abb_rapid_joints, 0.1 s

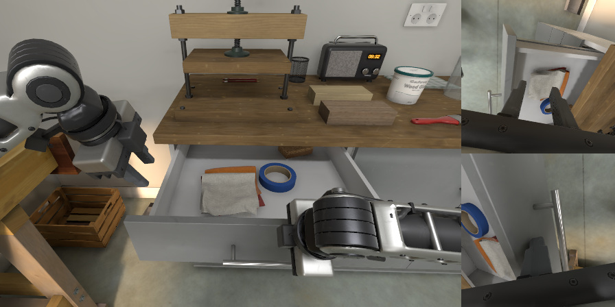R joints 64 44 -82 133 42 -89 -4, 391 -116 74, 47 6 -88, -88 2 -47, 0. L joints 67 45 -48 119 71 -101 -32, 450 160 211, 36 -18 -91, 93 -2 37, 38. Torso joints 343. Base. Head 0 35. Camera 128 0 473, 82 0 -57, 0 -100 0
T_ROB_R: MoveAbsJ [64.4,43.9,-82.1,132.5,41.8,-89.3,-4.2], vmax, fine, tool0;
T_ROB_R: g_MoveTo 0.0;
T_ROB_L: MoveAbsJ [66.5,44.8,-47.9,119.0,71.1,-100.5,-31.7], vmax, fine, tool0;
T_ROB_L: g_MoveTo 38.2;
Set_torso [342.7];
Set_base [0.0,0.0,0.0];
Set_head [0.1,35.0];

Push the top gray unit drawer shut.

T_ROB_R: MoveAbsJ [64.5,43.7,-82.4,129.7,38.8,-86.8,-5.9], vmax, fine, tool0;
T_ROB_L: MoveAbsJ [66.5,44.8,-47.9,118.9,71.1,-100.5,-31.8], vmax, fine, tool0;
Set_base [0.1,0.0,0.0];
